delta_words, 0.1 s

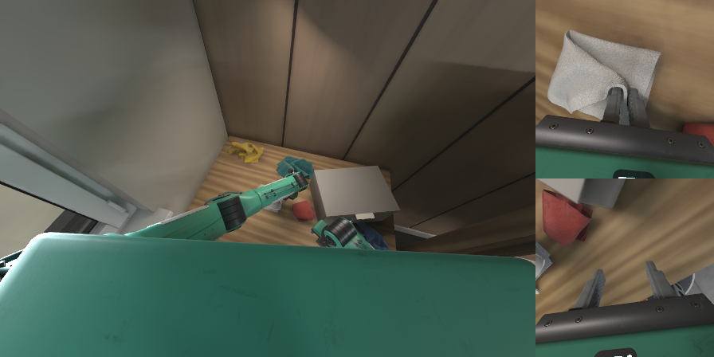R 216 761 184, -3 99 16, 70 14 -70, 59. L 53 871 426, -39 91 10, 89 40 -22, 12. Base. Head 3 58. Camera 1702, 0 85 53, 100 0 0

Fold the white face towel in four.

R right 0 L right 1 up 2 tipaway 0 open 7 B500500500 E501500
